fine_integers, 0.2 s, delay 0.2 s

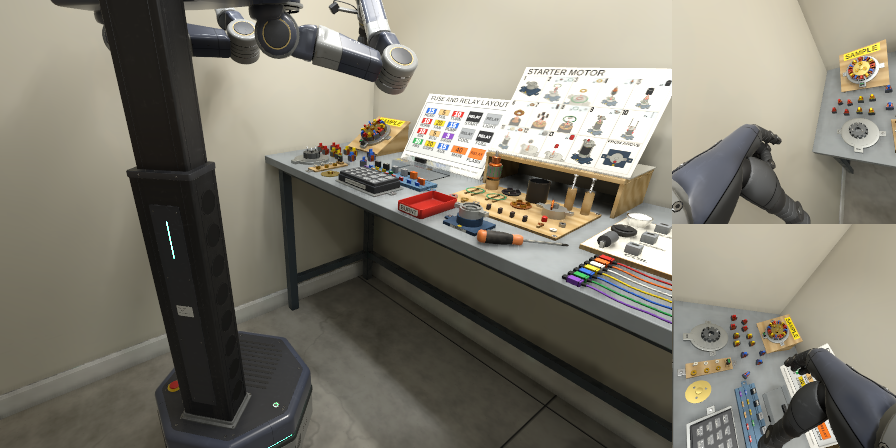R 462 -371 1237, 0 0 -100, 100 0 0, 96, tips 15 -12 123, 21 106 124, 4 106 125, -13 107 122, -28 104 102. L 516 95 1293, 0 0 -100, -100 0 0, 72, tips 15 12 123, 15 -106 124, 6 -44 75, -10 -40 67, -21 -39 60. Base. Camera -875 -565 1267, 89 20 -40, 21 -98 -1
46194,-37145,123713,-22198,-22194,6,9600,1493,-1202,12307,2112,10563,12425,394,10632,12533,-1256,10667,12163,-2815,10435,10223,51600,9469,129321,22216,-22213,-46,7200,1515,1231,12299,1543,-10553,12378,621,-4384,7471,-1017,-4017,6667,-2105,-3919,5976,0,0,0

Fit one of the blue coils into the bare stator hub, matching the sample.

46069,-36893,123847,-22210,-22203,8,9600,1492,-1200,12307,2113,10562,12425,393,10631,12533,-1256,10666,12164,-2815,10434,10224,51509,9732,129354,22208,-22207,-1,7161,1511,1201,12309,1564,-10566,12421,570,-4311,7528,-1028,-4053,6651,-2074,-3917,5978,3687,-3995,-681
